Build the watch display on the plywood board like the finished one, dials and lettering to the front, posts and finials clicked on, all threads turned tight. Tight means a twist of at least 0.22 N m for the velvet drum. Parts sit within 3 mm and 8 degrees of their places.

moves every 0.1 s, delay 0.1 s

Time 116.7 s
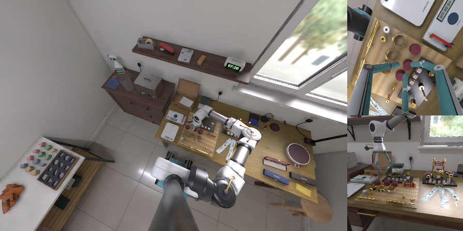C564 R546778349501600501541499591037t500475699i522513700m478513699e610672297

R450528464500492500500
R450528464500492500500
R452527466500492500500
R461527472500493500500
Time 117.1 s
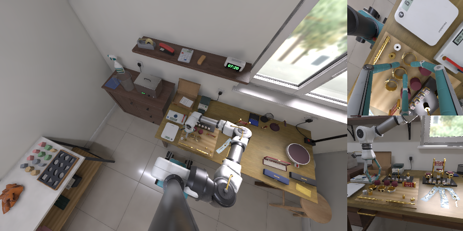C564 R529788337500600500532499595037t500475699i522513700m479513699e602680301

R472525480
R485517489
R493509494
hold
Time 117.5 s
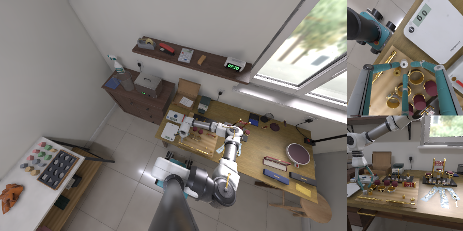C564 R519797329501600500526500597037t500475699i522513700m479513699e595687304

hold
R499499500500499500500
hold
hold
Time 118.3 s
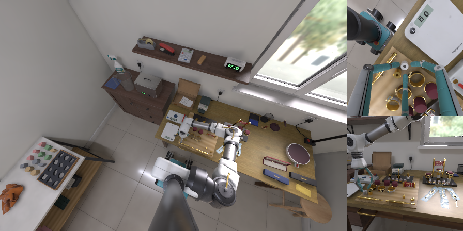C564 R518799329500600500525500597037t500475699i522513700m479513699e594687304

R500516499
R499511499
R499505499
hold
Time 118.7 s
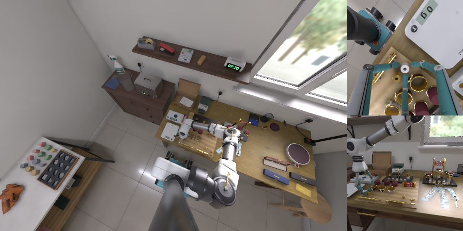C564 R518803329500600500525500597037t500475699i522513700m479513699e593690303

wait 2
Rt500504500i496497500m504498500
hold
Ri496497500m504498500
Rt500504500i496498500m504498500
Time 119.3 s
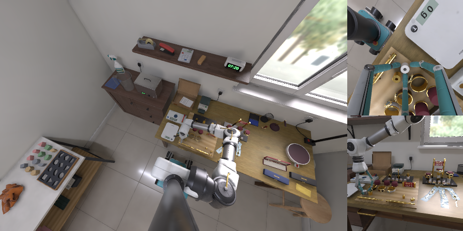C564 R518804329500600500525500597030t500479699i519511699m481511699e593690303

Ri496498500m504498500
Rt500504500i496498500m504498500
Rt500504500i495498500m500499500
Rt500506498i490495497m509494497
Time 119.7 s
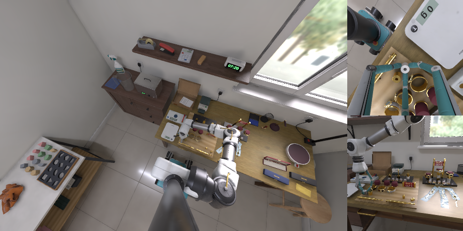C564 R518804329500600500525500597023t500482699i515509700m485509700e593690303

Rt500514495i481489492m519488492
Rt500520492i473483487m529484487
hold
Ri474483487m527487488
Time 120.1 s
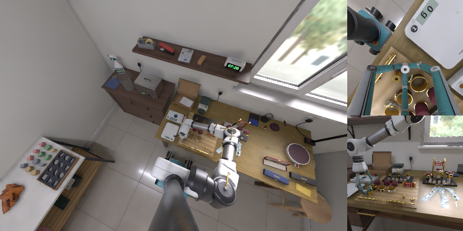C564 R518804329500600500525500597019t500484698i513508700m486507699e593690303

hold
hold
R501492501
R504483504
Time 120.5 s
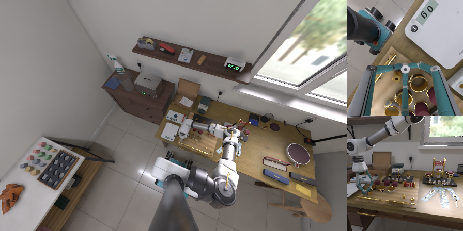C564 R518804329500600500525500597019t500485698i514508700m486508699e593690303

R513469510
R521458516
R531453522
R538455527
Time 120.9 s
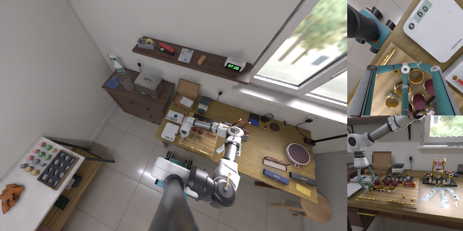C564 R522795331500600501525499597019t500485698i514508700m486508699e597685303

R544465532
R549474536
R552482538i473483486m527488488
R553485539
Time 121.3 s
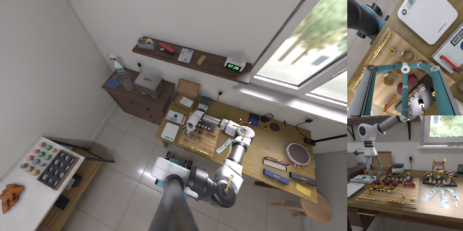C564 R537783342500600500525499597019t500485698i514508700m486508699e607675299

R554486539501500500500
R554487539
R554487539
R554487539501501500500
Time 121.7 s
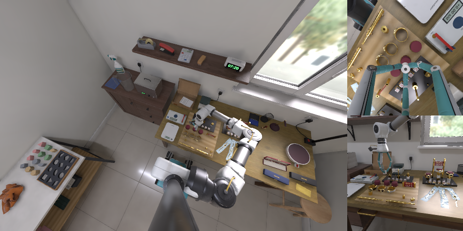C564 R555778355500600501525499597019t500485698i515508699m488509698e612671295

R554487539t500517494i471485486m525486489
R551488537
R542496530
R529504521
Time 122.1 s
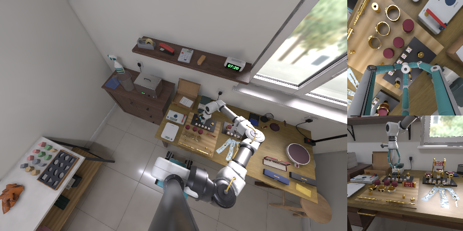C564 R574774368499600501526499597019t500485698i515508699m488509698e613670294

R515507511
hold
R501501501501500499500
hold
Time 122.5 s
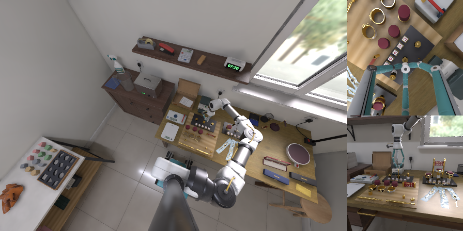C564 R582776374500600501526499597019t500485698i515508699m488509698e612671295

hold
hold
hold
R499501499501500501500i470486486m525486489
R499503499
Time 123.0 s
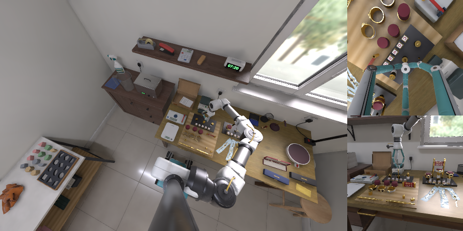C564 R582776374500600502526498597019t500485698i515508699m488509698e612671295

R499504498
R499503499
R499502499
R498502499
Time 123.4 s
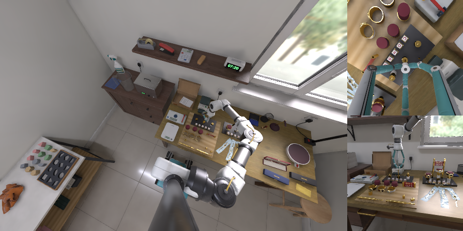C564 R582778374499600502526498597019t500485698i514508699m487508698e612672294

R498503499
R499504499
R499504500
R499503500
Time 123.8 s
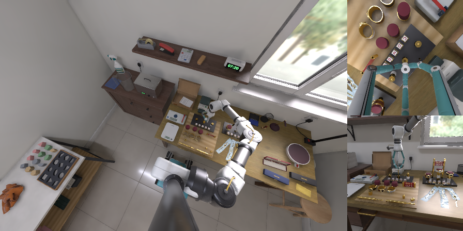C564 R582779374499600502526498597019t500485698i514508699m487508698e612673295

hold
R499500499
hold
hold
R499511499
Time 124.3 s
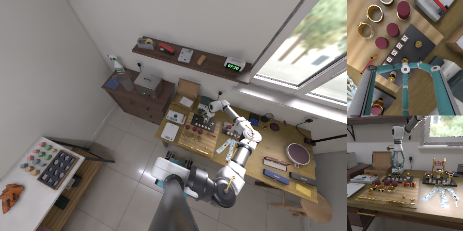C564 R582780374499600502526498597019t500485698i514508699m487508698e611674295

R499522499i471484486m526488489
R499531499
R499530500
R499524499
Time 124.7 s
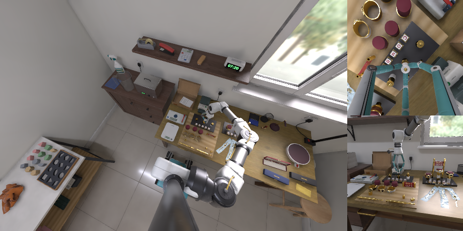C564 R582787374499600502526498597019t500485698i515508699m488509698e610677295

R499516499
R499508499
hold
Ri470485485
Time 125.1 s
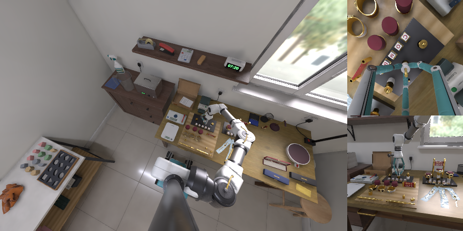C564 R582793374499600502526498597019t500485698i515508699m488509698e607681296

R499499500500499500500
hold
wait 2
Rt500508497i484493494m513493495
Rt500499500i500500501m500500501
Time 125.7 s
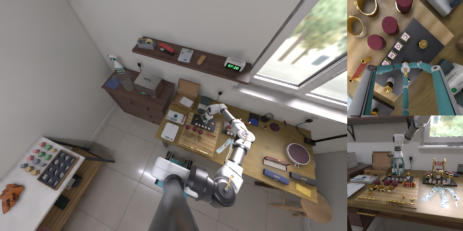C564 R582793374499600502525498597019t500485698i515508699m488509698e607681296

Ri501500500m499501500
Rt500499500i501501500m499501500
Rt500499500i501501499m499501499
R498499499t500498500i502501500m498501500
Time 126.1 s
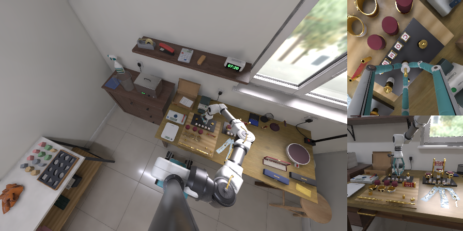C564 R582793374499600502525498597023t500483698i517509699m486510699e607681296

Rt500494501i505503500m495503501
Rt500494501i504503500m494502501
hold
hold
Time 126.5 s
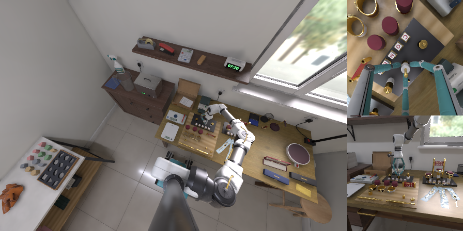C564 R582793374499600502525498597033t500477699i521511699m481512699e607681296

hold
Rt500499500m499500500
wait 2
R499492499
R499485499
R499472500e509482498
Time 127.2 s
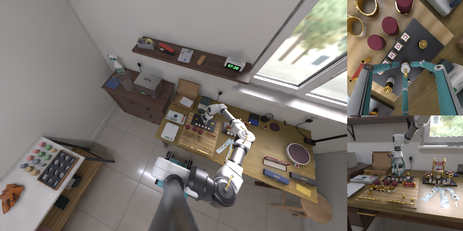C564 R582793374499600502525498597037t500475699i522512699m479512699e607681296

R498461498500501500500
R491452492500503500500
R482450484499506500500
R469462472499511500500
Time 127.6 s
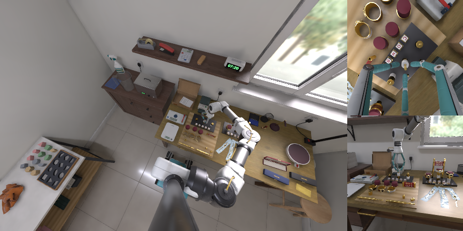C564 R581782373499600503526498597037t500475699i522512699m479512699e611674295

R459478463499516500500
R452494456498519500500
R449502455498520500500
R450510455498517500500
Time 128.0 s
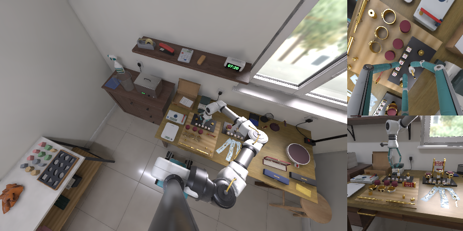C564 R569773363499600502541498591037t500475699i522512699m479512699e616668292

R450517456499514500500
R452523456499511500500
R452526458499510500500
R453528459499509500500
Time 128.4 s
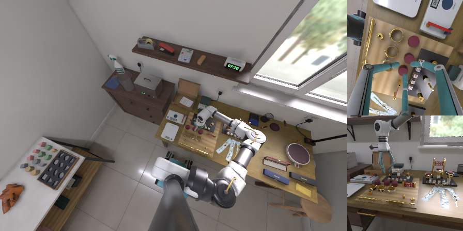C564 R553778348500600501557499582037t500475699i522512699m479512699e614671293

R454530458499509500500
R454530458500509500500
R456529460500508500500
R464528468500507500500e482523506
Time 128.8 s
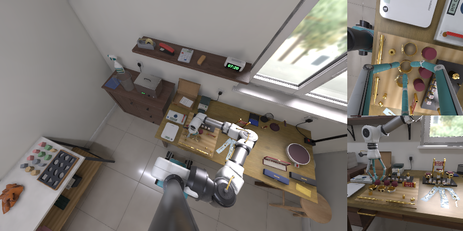C564 R537788334500600500565500576037t500475699i522512699m479512699e609679296

R474526477
R486518488500503500500
hold
hold
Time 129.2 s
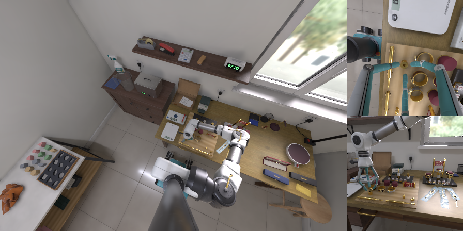C564 R528797325500600500570500572037t500475699i522512699m479512699e603686298

hold
hold
R499505500
R500512499
R499516499
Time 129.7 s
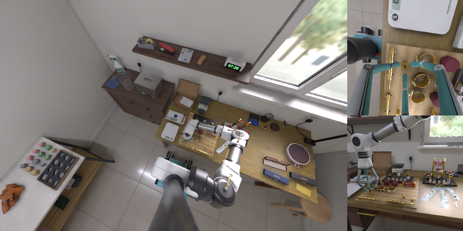C564 R528797325500600500570500571037t500475699i522512699m479512699e603686297

R499516499
R499510500
hold
hold
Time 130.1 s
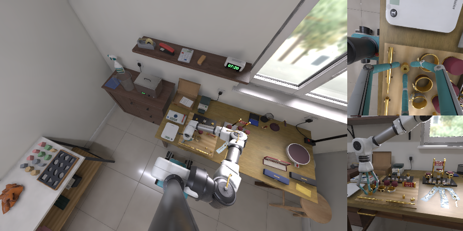C564 R528803325500600500570500571037t500475699i522512699m479512699e602689297

hold
Rt500502500i498499500m502499500
Rt500504500i496498500m504498500
Rm504498500
Rt500504500i496498500m504498500
Rt500504500i496498500m504498500
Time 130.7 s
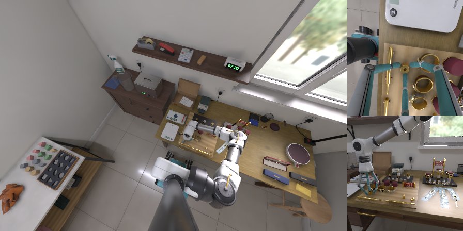C564 R528803325500600500570500571030t500478699i518511699m482510699e602690297

Rt500504500m504498500
Rt500504500i496498500m504498500
Rt500499500i499500500m501500500
Rt500507498i490494497m511494496
Rt500516494i480488491m521488491
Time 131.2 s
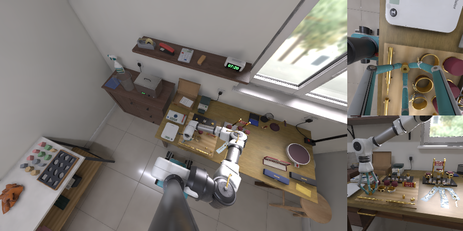C564 R528803325500600500570500571023t500482700i515509700m485509700e602690297

Rt500522491i473484487m527484487
Rt500521492i474485488
hold
Ri475484488m525483488
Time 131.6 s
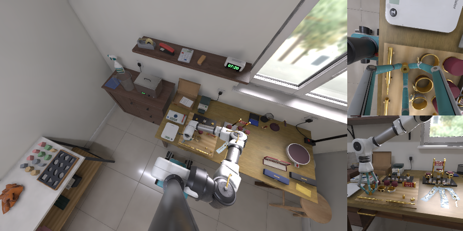C564 R528803325500600500570500571019t500484698i513509699m487509699e602690297

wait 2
R501493501
R504486504
R512475512
R521467520
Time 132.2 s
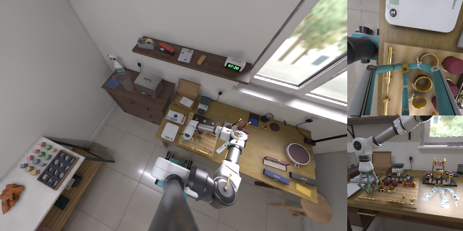C564 R528802325500600500570500571018t500484698i513509699m487508699e602689297

R530464529
R536466534t500519493i476483488m525482488
R540471537
R542476540
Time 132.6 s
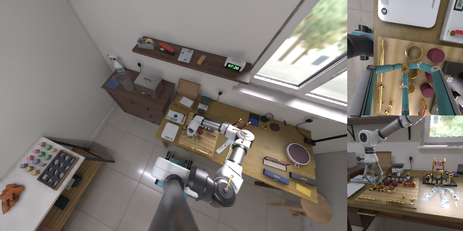C564 R537791334500600500570500571018t500484698i513509699m487508699e608680296

R544480541
R544481541
R545481541
R544481541
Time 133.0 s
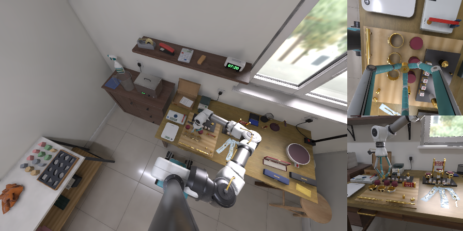C564 R552784347500600500570500571018t500484698i513508698m487508699e613675293

R544481541
R544481541501500499500
R544481541
R542483540
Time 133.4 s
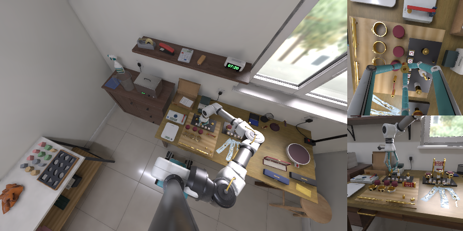C564 R568778361500600500570500571018t500484698i513508698m487508699e614672293

R534492532
R523501522
R511505511
hold
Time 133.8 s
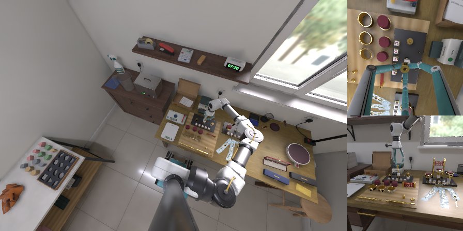C564 R580775373500600500570500571018t500484698i513508698m487508699e612671295

Ri477483488m524482488
R499499499
hold
hold
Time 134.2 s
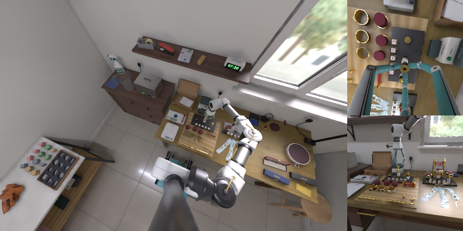C564 R582776374500600501570499571018t500483698i513507698m487507699e611672296

R499500499
R499502500
R499504500
R499504500
R499503499
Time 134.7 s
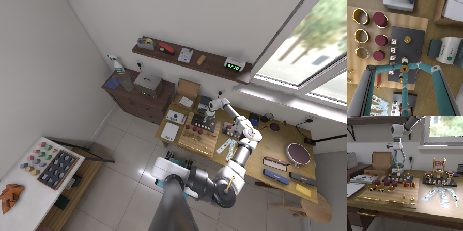C564 R582777374501600501570499571018t500483698i513507698m487507699e611672296

R499503499
R499503499
R498505500i478483489m524482488
R498505500
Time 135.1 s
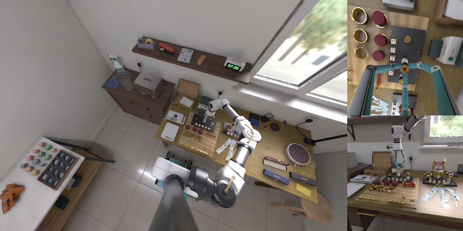C564 R582778374501600501570499571018t500483698i513507698m487507699e611673296

R498506499
R499506499
R499506499
R499506499
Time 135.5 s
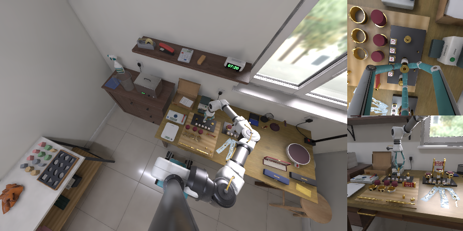C564 R582781374501600501570499571019t500483698i513507698m487507699e610674296

R499506499
R499506499
R499505499
R498505499
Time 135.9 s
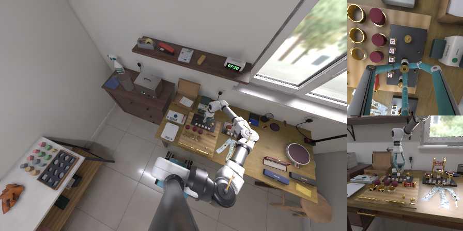C564 R582783374501600501570499571019t500483698i513507698m487507699e609676296

R498505499
R499506499
R499506500
R499505500
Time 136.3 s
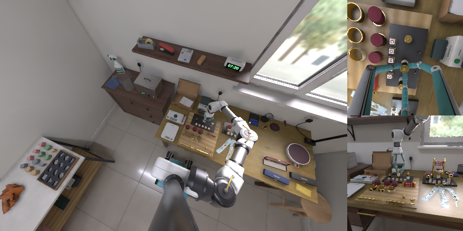C564 R582785374501600501570499571019t500483698i513507698m487507699e609677296

hold
hold
hold
Rt500510497i489491495m512491495
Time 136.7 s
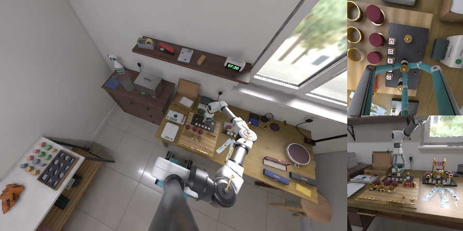C564 R582787375501600501570499571019t500482698i514507698m487507699e608678297

R499499499t500499500i500500501m500500501
Ri501500500m499500500
Rt500499500i501501500m499501500
Rt500499500i501501499m498501499
Rt500498500i502501500
Rt500494500i505503500m494504500
Rt500495501i505503501
Rt500498501i504503501
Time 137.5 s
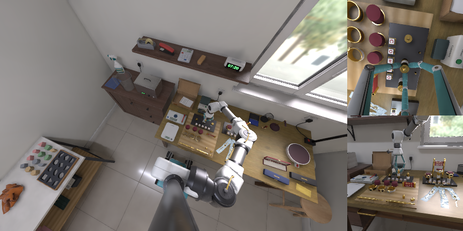C564 R582787374501600501570499571028t500478698i517509698m483509699e608678296

Rt500500501
R498495499t500494500i506504500m494504500
R497489499t500488500i511506500m489506500
R490485493499497500500t500488500i511506500m489506500
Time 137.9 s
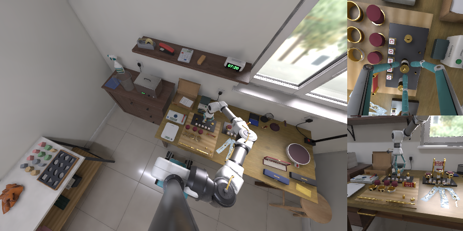C564 R582786374501600501570499571043t500472699i524514699m476514699e608678296

R478484484499493500500i507504500
R463489473499488500500e507489497
R452496465500483500500
R447508462500482500500
